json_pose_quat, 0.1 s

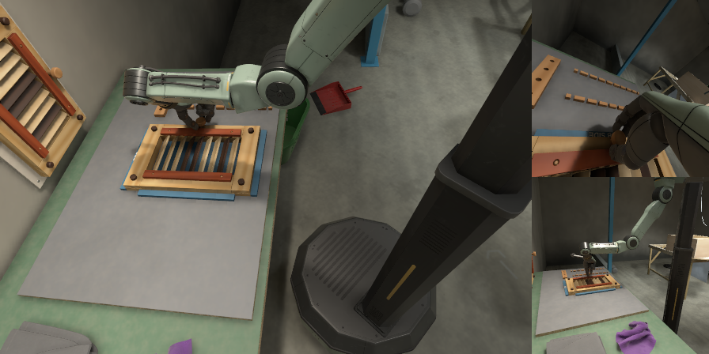R 579 197 75, 0 -3 -100, 15 -99 3, 24, tips 19 34 148, 31 77 151, 8 77 150, -13 52 67. Base. Camera -122 488 746, 48 -34 -81, -68 -72 -10
{"arm": {"position": [0.579, 0.197, 0.075], "rotation": [0.015, 0.997, 0.078, 0.001], "gripper": 0.024, "thumb": [0.019, 0.034, 0.148], "index": [0.031, 0.077, 0.151], "middle": [0.008, 0.077, 0.150], "ring": [-0.013, 0.052, 0.067]}, "base": [0.000, 0.000, 0.000]}

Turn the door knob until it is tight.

{"arm": {"position": [0.578, 0.197, 0.074], "rotation": [0.016, 0.969, 0.248, 0.003], "gripper": 0.026, "thumb": [0.019, 0.031, 0.148], "index": [0.031, 0.079, 0.150], "middle": [0.008, 0.079, 0.150]}}
